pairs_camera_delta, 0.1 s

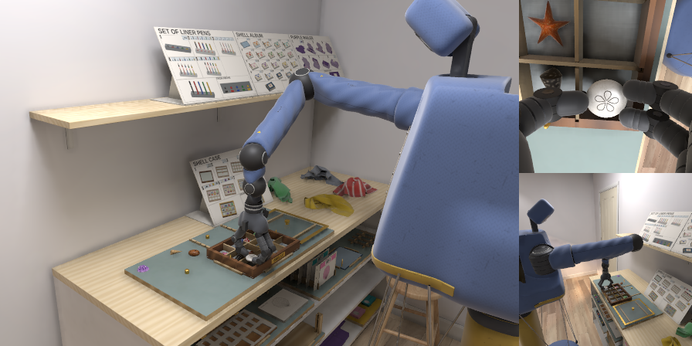R -27 292 1430, -4 95 30, 79 21 -57, 31, tips 0 -28 158, 15 26 160, -15 25 160. Base. Camera 772, 3 -95 -30

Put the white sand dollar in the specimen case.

position x=+0 y=+2 z=+1 rotation rx=+0.0 ry=-0.4 rz=-0.1 grip=-15 thumb thumb_x=+0 thumb_y=+2 thumb_z=-1 index index_x=+0 index_y=-3 index_z=-1 middle middle_x=+0 middle_y=-2 middle_z=-1 | base forward=+0 left=+0 turn_left=+0.0
